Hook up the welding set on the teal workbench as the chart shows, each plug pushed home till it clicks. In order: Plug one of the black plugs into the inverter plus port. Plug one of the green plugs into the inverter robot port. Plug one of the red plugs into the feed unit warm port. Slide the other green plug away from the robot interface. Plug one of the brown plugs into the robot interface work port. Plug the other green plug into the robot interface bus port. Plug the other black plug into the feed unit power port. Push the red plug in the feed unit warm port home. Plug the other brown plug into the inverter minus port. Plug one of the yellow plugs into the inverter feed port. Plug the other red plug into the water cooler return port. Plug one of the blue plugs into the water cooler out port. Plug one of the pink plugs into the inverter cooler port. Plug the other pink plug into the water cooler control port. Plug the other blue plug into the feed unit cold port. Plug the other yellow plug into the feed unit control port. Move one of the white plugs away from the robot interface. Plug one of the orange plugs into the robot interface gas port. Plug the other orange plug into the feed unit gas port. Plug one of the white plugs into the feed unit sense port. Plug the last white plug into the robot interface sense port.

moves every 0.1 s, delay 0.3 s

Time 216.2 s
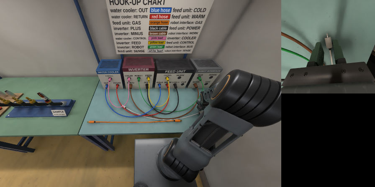C550 R610647335537592513531500405026e555539282

R499512500
R500511500
R500506500
hold
hold
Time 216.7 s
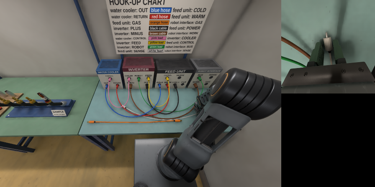C550 R609654335537592513532500405026e558541286

R500500500500500500474
hold
hold
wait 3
R500498500
R502488498
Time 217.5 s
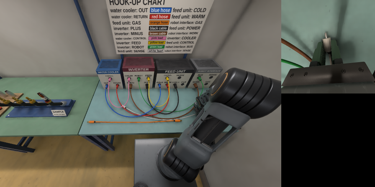C550 R609655335537592513532500405017e559542287

R505479495500502500500
R519479491500508500500
R535485486500514500500
R545492482500517500500
R547497481500517500500
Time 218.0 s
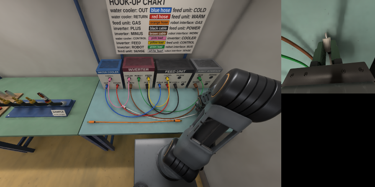C550 R610650334537592513531500405016e557540284

R547502481499517500500
R544505482499516500500
R532512487500511499500
R518518492500506499500
R508519497
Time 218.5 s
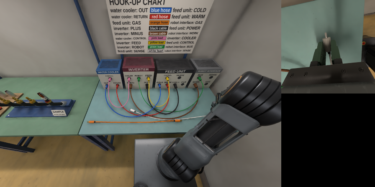C550 R633647325539592501502500400016e566543284

R503517499
R500510500
hold
hold
R500502500500500500515
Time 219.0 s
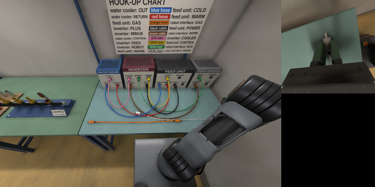C550 R643655321539592496490500400016e575549287

R500502500500500500509
hold
hold
hold
hold
R499496499
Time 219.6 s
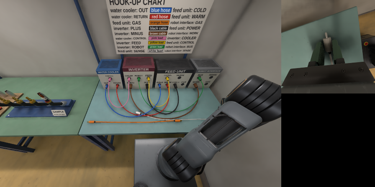C550 R643655321539592496490500400026e575549287

R497484499500499500500
R488477502500495500500
R473483504500488500500
R463491505500483500500
R460494505500481500500
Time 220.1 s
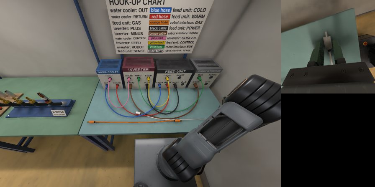C550 R641651321539592497492500400025e573547286

R461496506500482500500
R460497506500481500500
R461497507500481500500
R461497508500482501500
R462498511500482501500
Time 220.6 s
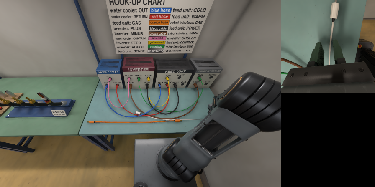C550 R621646323538592510524500403025e559540279

R463498513500481500500
R465497516500481500500
R465497520500481501500
R464498522500481501500
R462497523500482500500
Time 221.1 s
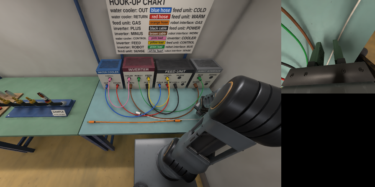C550 R601644329533592522556500417025e549537273

R458497524500481500500
R455497523500481501500
R452497522500481501500
R449497519500482501500
R446497516500483501500
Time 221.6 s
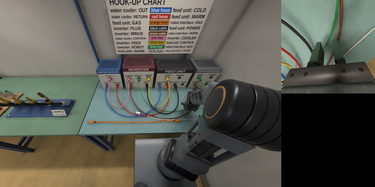C550 R580643341523592532581499442025e544536271

R445497513500483501500
R445498508500483501500
R444498504500483501500
R443498501501484501500
R444499498501484501500
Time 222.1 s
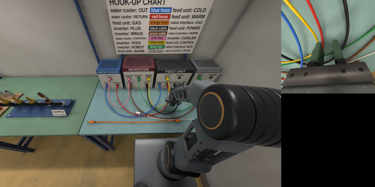C550 R552641349512592537596499471025e541536270

R445499493500484501500
R444500490499484501500
R445501486500483500500
R447502483500482500500
R449502480500482501500
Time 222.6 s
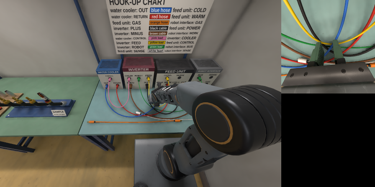C550 R521640347500592539600500502025e538536268

R451502478499482501500
R454503476499481501500
R459503476500481501500
R463503475500481501500
R464503475499481500500
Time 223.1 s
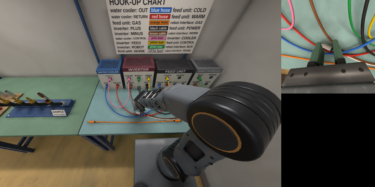C550 R494641337487592537594499535025e536536268

R466503478499481500500
R466502481500481501500
R464502484500481501500
R461503487499481500500
R459503491499481500500
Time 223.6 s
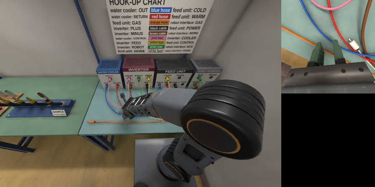C550 R475642324475592530576499565025e532536269

R457502494500481501500
R455502496500482501500
R454502497500482500500
R455502497500481500500
R454503497499481501500
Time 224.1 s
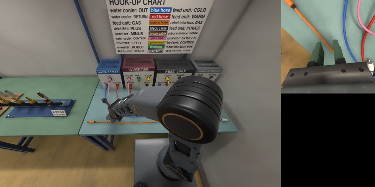C550 R453643319466592519548499588025e522538274

R465503499499486501500
R483501499500493501500
hold
hold
R499500501500500500500
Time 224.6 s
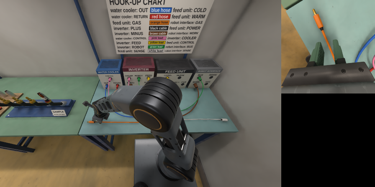C550 R432645318462592508520500598025e508544280

hold
hold
R482502499500492500500
R465503499500485500500
R465504499500485500500
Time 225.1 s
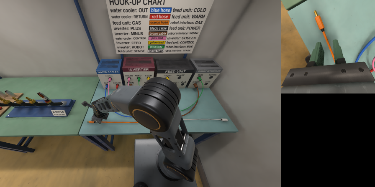C550 R431645318462592508519500598025e507545280

R475502498500489500500
R487501498500494500500
hold
hold
hold
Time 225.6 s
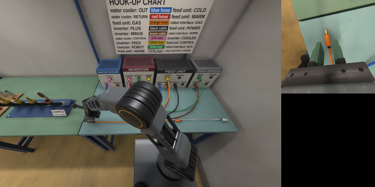C550 R417646317461592500498500600025e498551284

R499508500500501501500
R499515500
R499517500500501500500
R499515500
R500513500
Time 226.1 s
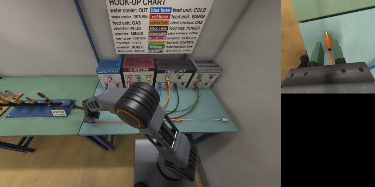C550 R416649317460592500498500600025e497552284

R500511500
R500506500
hold
hold
R500503500500500500475
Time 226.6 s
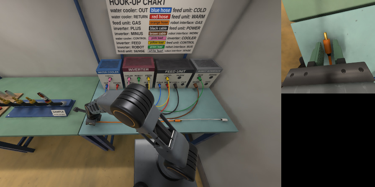C550 R416656317461592500499500600025e494555286

hold
hold
hold
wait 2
R500500501
R500490499
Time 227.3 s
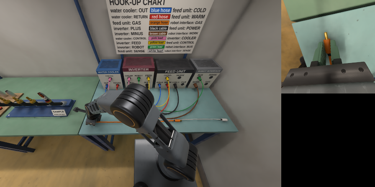C550 R416656317460592499499500600015e493555286

R503476497500500501500
R514465495500500502500
R526460494500500504500
R532458493500500505500
R531458494500501505500
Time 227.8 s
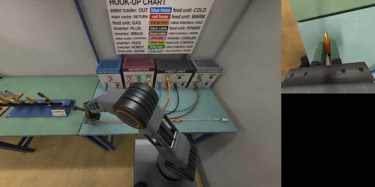C550 R418649316460591500499500600014e496553285

R520454497500504506500
R509448500500507508500
R502446501500508509500
R500445501500508510500
R499444502501509510500
